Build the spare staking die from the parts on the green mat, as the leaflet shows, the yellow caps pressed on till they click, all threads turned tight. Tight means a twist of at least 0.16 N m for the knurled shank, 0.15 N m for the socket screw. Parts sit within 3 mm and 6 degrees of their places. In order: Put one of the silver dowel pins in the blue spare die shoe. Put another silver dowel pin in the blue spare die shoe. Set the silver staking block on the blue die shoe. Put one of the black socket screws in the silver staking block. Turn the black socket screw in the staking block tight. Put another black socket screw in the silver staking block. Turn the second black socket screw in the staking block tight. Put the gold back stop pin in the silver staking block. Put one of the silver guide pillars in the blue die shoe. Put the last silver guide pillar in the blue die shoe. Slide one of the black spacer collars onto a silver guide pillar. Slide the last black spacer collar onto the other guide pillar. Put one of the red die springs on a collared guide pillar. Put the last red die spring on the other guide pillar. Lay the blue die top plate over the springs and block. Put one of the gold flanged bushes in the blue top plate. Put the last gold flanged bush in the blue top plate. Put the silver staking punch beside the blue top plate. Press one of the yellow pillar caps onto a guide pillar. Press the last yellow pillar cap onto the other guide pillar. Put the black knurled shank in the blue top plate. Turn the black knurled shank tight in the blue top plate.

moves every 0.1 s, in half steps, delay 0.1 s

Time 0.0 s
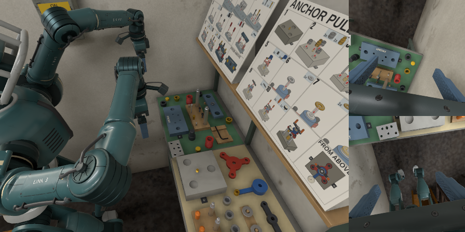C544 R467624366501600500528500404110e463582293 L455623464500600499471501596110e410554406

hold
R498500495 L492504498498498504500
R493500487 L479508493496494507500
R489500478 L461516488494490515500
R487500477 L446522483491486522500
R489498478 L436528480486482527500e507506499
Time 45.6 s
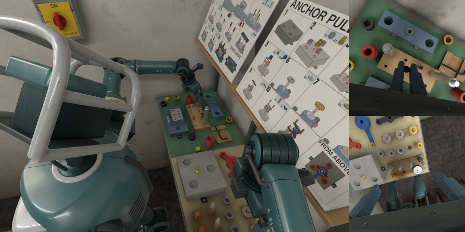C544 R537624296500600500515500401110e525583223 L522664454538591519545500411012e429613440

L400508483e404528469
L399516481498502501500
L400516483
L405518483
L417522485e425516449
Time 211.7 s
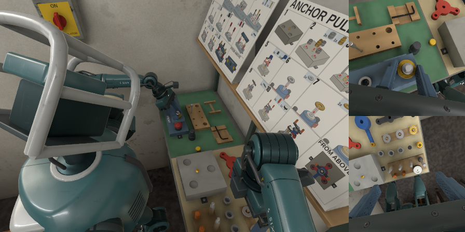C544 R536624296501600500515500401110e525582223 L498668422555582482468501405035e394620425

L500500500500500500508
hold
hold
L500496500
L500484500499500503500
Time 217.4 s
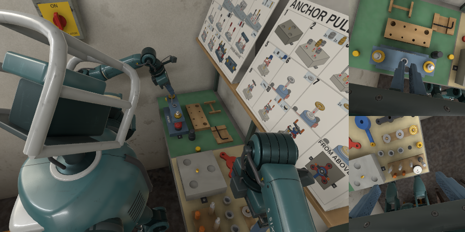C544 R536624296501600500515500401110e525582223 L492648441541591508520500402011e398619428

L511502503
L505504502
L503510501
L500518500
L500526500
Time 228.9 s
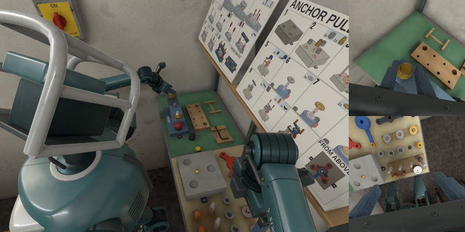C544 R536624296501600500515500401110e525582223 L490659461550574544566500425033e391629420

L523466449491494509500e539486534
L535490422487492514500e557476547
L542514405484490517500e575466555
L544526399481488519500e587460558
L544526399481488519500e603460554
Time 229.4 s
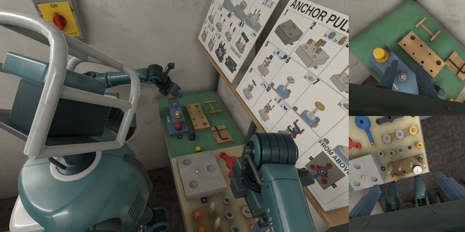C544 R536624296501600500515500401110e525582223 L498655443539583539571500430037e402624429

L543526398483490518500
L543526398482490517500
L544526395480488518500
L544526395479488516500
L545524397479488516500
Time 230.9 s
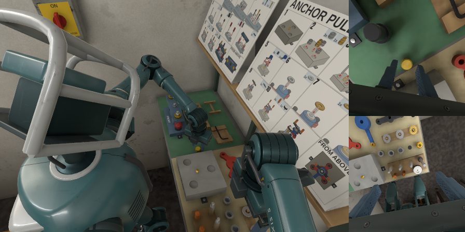C544 R536624296501600500515500401110e526581223 L521690392507599512583501445037e469609436

L500500500
L500502500
L500512500499500498500
L501522502
L499528503
L500524500498502501500
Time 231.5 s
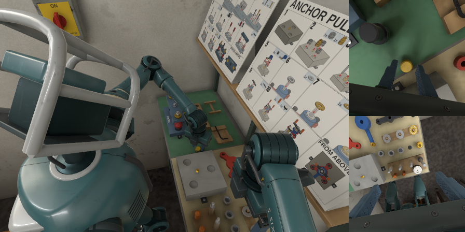C544 R536624296501600500515500401110e526581223 L521693392508599512583500445037e469610436

L500514500
hold
hold
L500500500499500498476
hold
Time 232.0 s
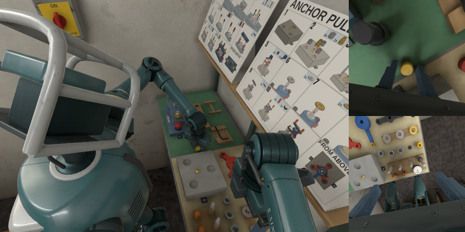C544 R536624296501600500515500401110e526581223 L521696392508599511583500444037e469612436

hold
hold
L500498500
L500484500
L500466500
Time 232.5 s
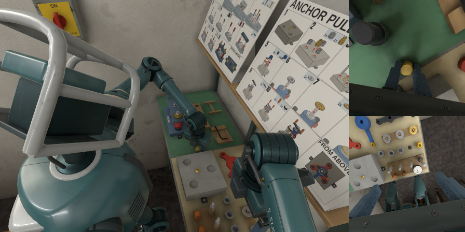C544 R536624296501600500515500401110e526581223 L521696392508599510583499444024e469612436

L494446506
L485432515
L470428532
L454434545501498502500
L447440553
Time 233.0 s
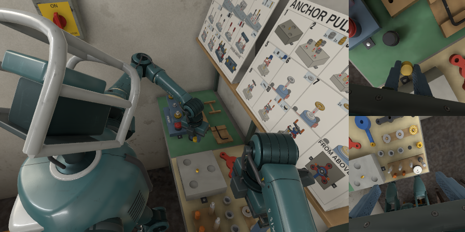C544 R537624296500600500515500401110e526581223 L517681396509599510583498444024e460608439

L445444554501500502500
L443444555
L443444555
L447448553e415528489
L453454548e430532488
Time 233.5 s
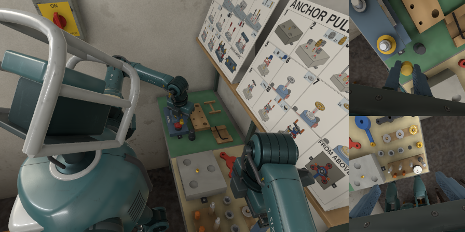C544 R536624296500600500515500401110e526581223 L502666410509599511583499445024e433611441

L464466535
L476478524
L489488513
hold
hold
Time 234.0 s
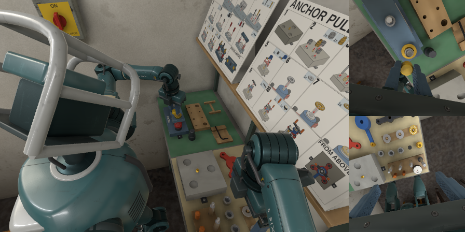C544 R536624296501600500515500401110e525582223 L494658418508599511583499445024e421616438

hold
L509502513
L518502525
L518502525
L511502517
L507504510
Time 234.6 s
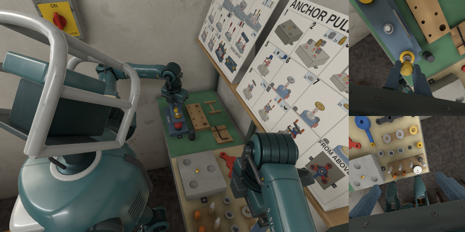C544 R536624296501600500515500401110e525582223 L496658421508599511583500445024e422615439

L503506505502500499500
L501512502
L500516500
L500520500
L500520500
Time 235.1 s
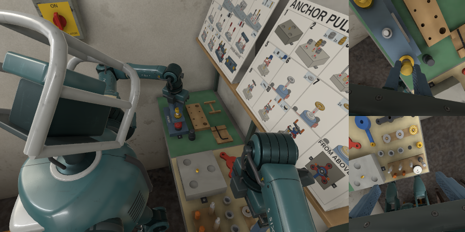C544 R536624296501600500515500401110e525582223 L498661423508599512583500445024e422615439

L500520500
L498522501
L498524501
L498518501
L500504500
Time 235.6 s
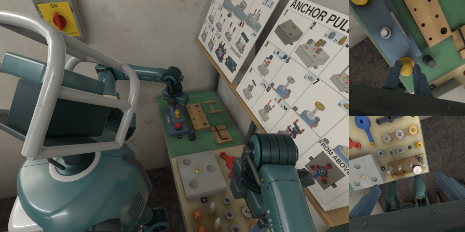C544 R536624295501600500515500401110e525582223 L498663423509599512583499445025e422615439

L500494500
L500492500
hold
hold
L500496500
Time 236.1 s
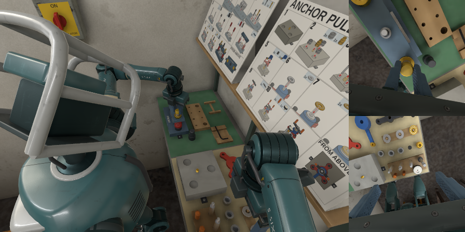C544 R536624296501600500515500401110e525582223 L498663423508599512583500445024e422615439

hold
L500498500
L500502500500500500510
L500502500500500500509
hold
hold
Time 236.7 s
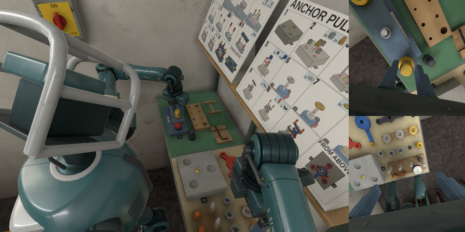C544 R536624296501600500515500401110e525582223 L498663423508599512583499445033e422615439

L500498500
L500484500
L503470496
L521468484505500497500
L543476470511500492504
L561494458518500488500
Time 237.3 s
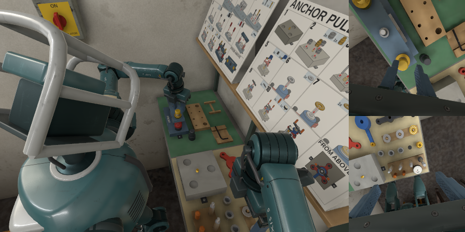C544 R536624296501600500515500401110e525582223 L501657421510598514583500445034e425614439

L569514452520500487500
L558546460517500489500
L540572474511500492500
L518582488506500494500
L505578497e519504497
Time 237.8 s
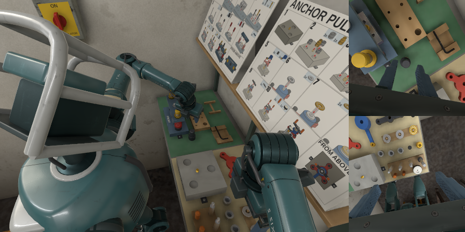C544 R537624296501600500515500401110e525582223 L514665412518594528583500445037e444608441

L500560500
L498542501
L498522501
hold
hold
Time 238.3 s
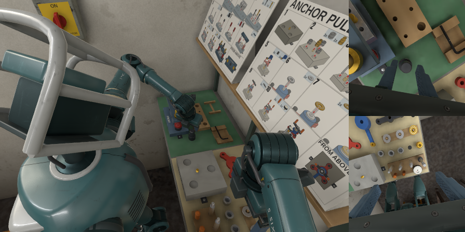C544 R536624296501600500515500401110e526581223 L515679412519594528583500445037e447610441

L502510499
L502522499
L500530500
L500534500
L500530500
L500524500500502500476
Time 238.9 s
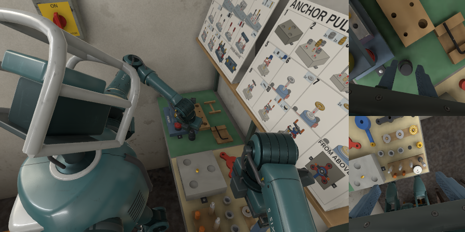C544 R536624296501600500515500401110e526581223 L515685412519594528583499445037e449611441

L500512500
L500504500500500500500
L500500500
L500498500
L501484502
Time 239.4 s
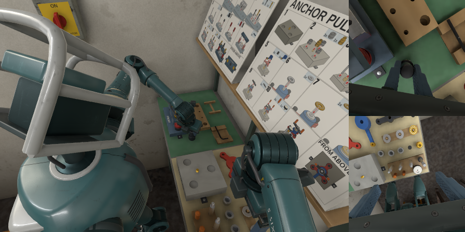C544 R536624296501600500515500401110e526581223 L515688412519594528583500444024e450611441

L500466504504502498500
L502442512513510491500
L502424524526516484500
L498412539530512479500
L490412549529504478500
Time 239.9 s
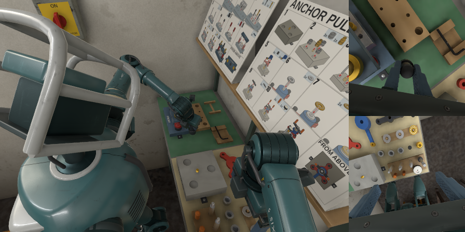C544 R537624296501600500515500401110e526581223 L515677415527589536579500439024e445610441

L477418558524496481500
L464428560516488487500e417520490
L447446558500488500500e409536483
L433462552483490511500e408538477
L426476544472494520500e418532474
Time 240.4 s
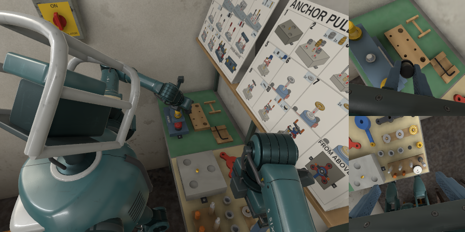C544 R537624296500600500515500401110e525582223 L507657429535579550582500442024e423615439

L429486536468498524500e442526477
L447488524472500520500
L465492514480500513500
L480496506490500507500
hold
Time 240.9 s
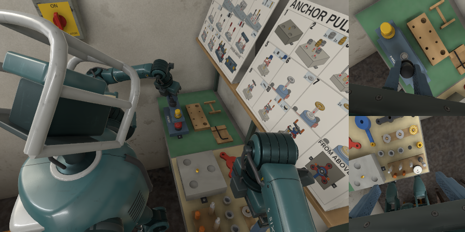C544 R536624296501600500515500401110e525582223 L492653437520593529583499444024e409621434

hold
hold
L509500513
L518500525
L518500525
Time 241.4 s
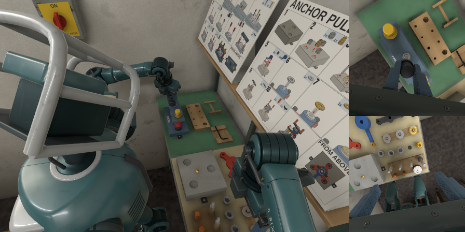C544 R536624296501600500515500401110e525582223 L492654439519594528583500444024e409621434

L512500518
L506500511
L503504505
L503512501
L502520499
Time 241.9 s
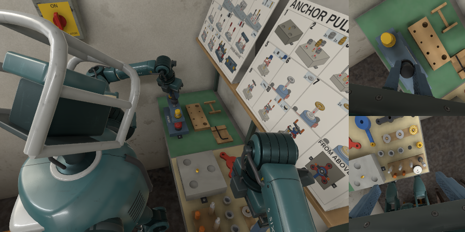C544 R536624296501600500515500401110e525582223 L494655443519594528583500444024e411620435

L500520500
L498516501
L499512498
L499508498
L500504500
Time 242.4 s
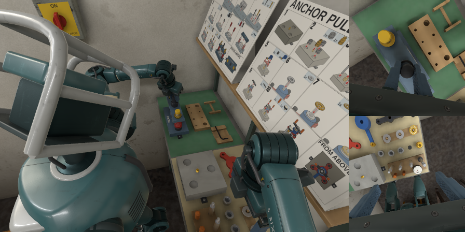C544 R536624296501600500515500401110e525582223 L494659443519594529583500444024e410619434

hold
hold
L500500500
hold
hold
hold
L500498500500500500500
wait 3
L500500500500500500510
L500500500500500500507
hold
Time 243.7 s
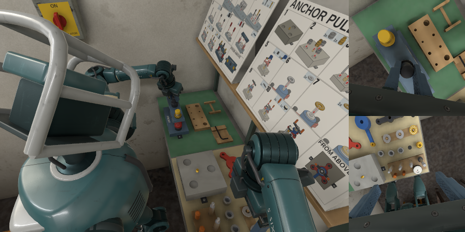C544 R536624296501600500515500401110e525582223 L494659443520594529583500444025e410619434

hold
L500500500496494502500
L499502498488468507500
L498504496477444512500
L498502496472434511500
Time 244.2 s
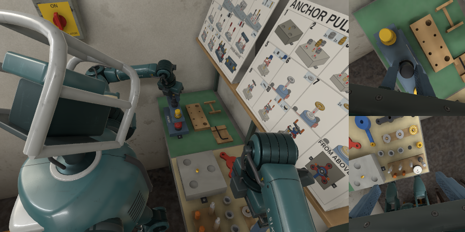C544 R536624296501600500515500401110e525582223 L494659443515595526588499452031e412618435

L496500497471436509500
L495498496469446505500
L497498495471462502469
L501498497482480500500
hold
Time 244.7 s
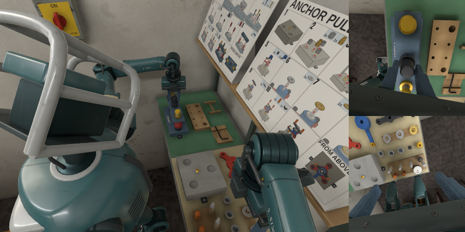C544 R536624296501600500515500401110e525582223 L493660442500600503600500502029e419615438

hold
L500500500500512500500
L500500500500554500500e502506499
L500500500500596500500
L500500500500614500500
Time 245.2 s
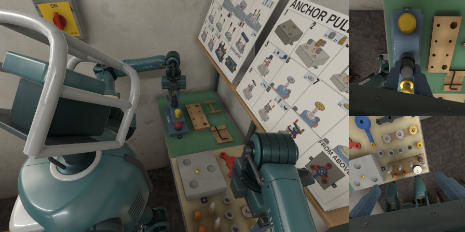C544 R536624296501600500515500401110e525582223 L493659441500600500600500497024e420616438

L500500500500616500500
L500500500500618500500e504504500
L500500500500620500500
L502500499500618500500
L502500499500618500500
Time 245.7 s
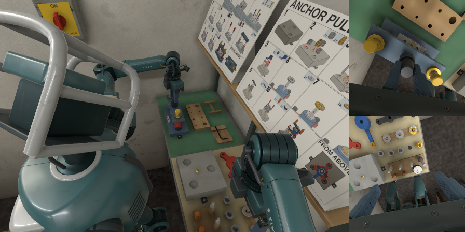C544 R536624296501600500515500401110e525582223 L493660442500600500538500407024e420616438

L502500499500618500500
L502500499500618500500e502506499
L502500499500620500500
L501498497498618501500
L501498497498618501500
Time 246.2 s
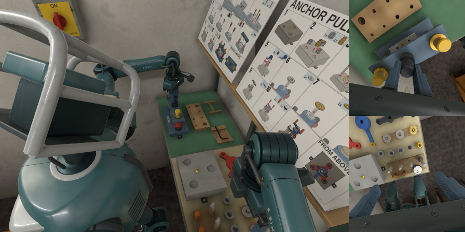C544 R536624296501600500515500401110e525582223 L493660442500600500436501423024e420616438

L501498497500620500500
L501498497500618500500e504502500
L501498497498618501500
L501498497498618501500
L500498496500618500500
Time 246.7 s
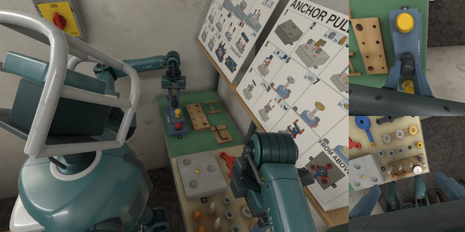C544 R536624296501600500515500401110e525582223 L493660442500600500400500509024e420616438

L498498496500618500500e502504499
L499498498499614503500
L499498498499592503500
L499498498500566500500
L499498498500534500500
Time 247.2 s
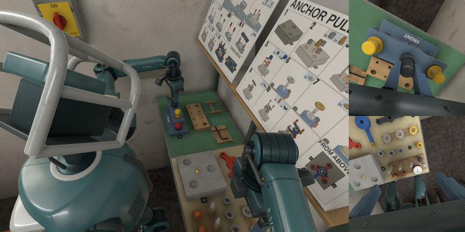C544 R537624296501600500515500401110e525582223 L494660442500600500464500593024e420616438

L499498498500512500500
hold
hold
L499498498500500500510
L499498498500500500507
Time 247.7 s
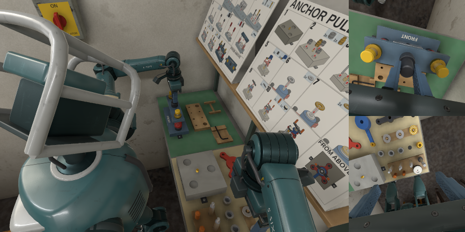C544 R537624296501600500515500401110e525582223 L494660442500600500480500598024e420615438

hold
hold
L501500502500488500500
L500500500500446500500
L500500500500404500500e502506499
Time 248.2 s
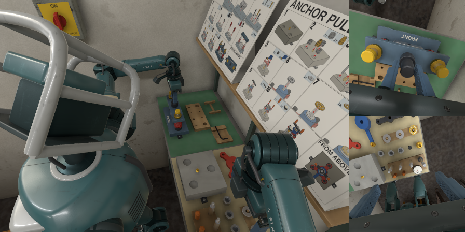C544 R536624296501600500515500401110e525582223 L493659441500600500477500597031e420615438

L500500500500386500500
L500500500500382500500
L500500500500382500500
L500500500500382500500
L500500500500382500500e497504499
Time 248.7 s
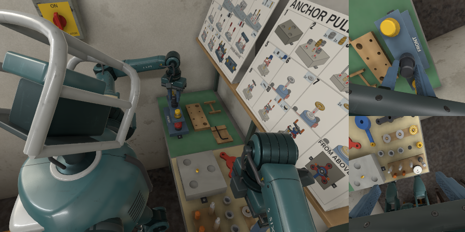C544 R536624296501600500515500401110e526582223 L493659441500600500406500535031e420615438

L500500500500382500500
L500500500500384500500
L500500500500382500500e497502499
L500500500500382500500
L500500500500382500500
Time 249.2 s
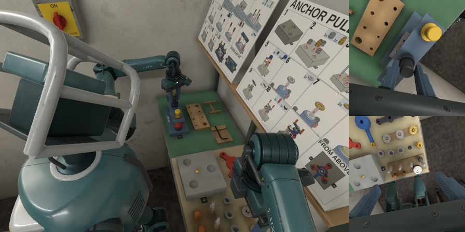C544 R536624296501600500515500401110e525582223 L493659441500600500425500434031e420616438

L500500500501382502500e500502500
L500500500501384502500
L500500500502384499500
L500500500502382499500
L500500500500382500500e497504499
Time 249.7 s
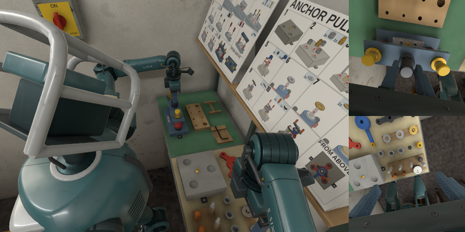C544 R536624296501600500515500401110e525582223 L493660441500600500523500403031e420616438

L500500500500382500500
L500500500500382500500
L500500500500382500500
L500500500500384500500e502506499
L500500500500382500500
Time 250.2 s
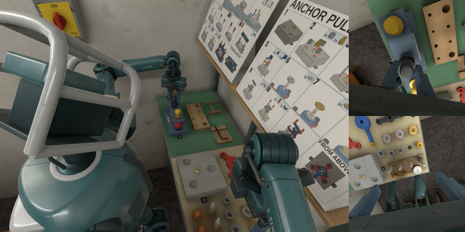C544 R536624296501600500515500401110e525582223 L493659441500600500597500474031e420615438

L500500500500382500500
L500500500500382500500
L500500500500382500500
L500500500500388500500e504502500
L500500500501410502500
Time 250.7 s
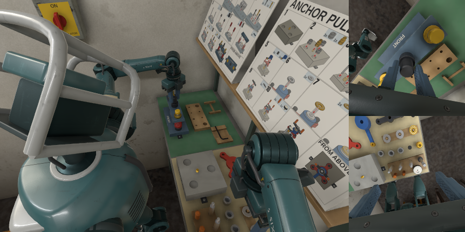C544 R536624296501600500515500401110e525582223 L493659441501600500568499573031e419615438

L500500500500436500469
L500500500500466500500
hold
hold
L500500500500512500500
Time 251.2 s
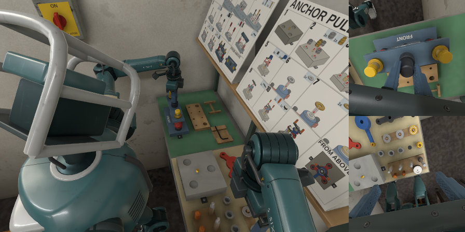C544 R536624296501600500515500401110e525582223 L493660442500600500524500597025e420616438

L500500500500552500500
L500500500500594500500e497504499
L500500500500614500500
L500500500500618500500
L500500500500618500500
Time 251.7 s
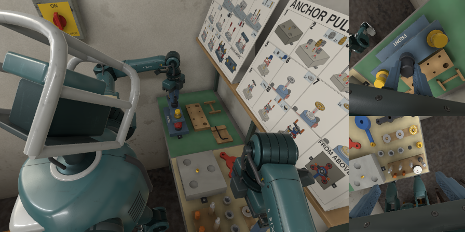C544 R536624296501600500515500401110e525582223 L493660441500600500565499576024e420616438

L500500500500618500500e502504499
L500500500498618501500
L500498500498618501500
L500498500500618500500
L500498500500618500500e504504500
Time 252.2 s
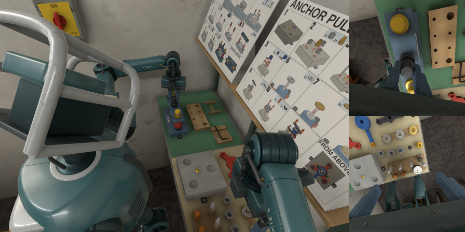C544 R536624296501600500515500401110e525582223 L493660441500600500595500468024e420616438

L500498500500618500500
L500498500500618500500
L500498500500618500500
L502498499500618500500
L502498499500618500500e504502500
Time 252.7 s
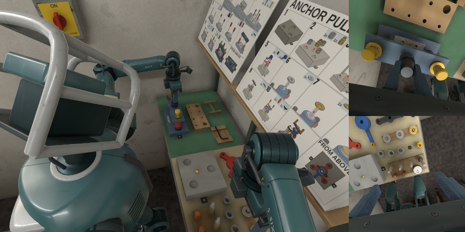C544 R536624296501600500515500401110e525582223 L493660442500600500516500401024e419616438

L502498499500618500500
L500498500500618500500
L500498500500618500500
L502498499500618500500e504504500
L502498499500618500500
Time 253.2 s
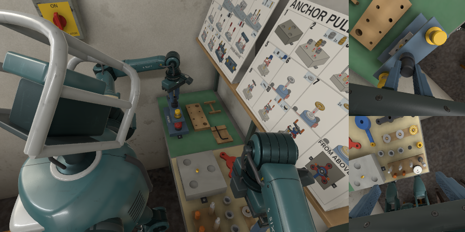C544 R536624296501600500515500401110e525582223 L493660442500600500421501439024e419615438

L501498497500618500500
L499498498500618500500
L499498498500618500500
L499498498500618500500e502504499
L499498498500618500500
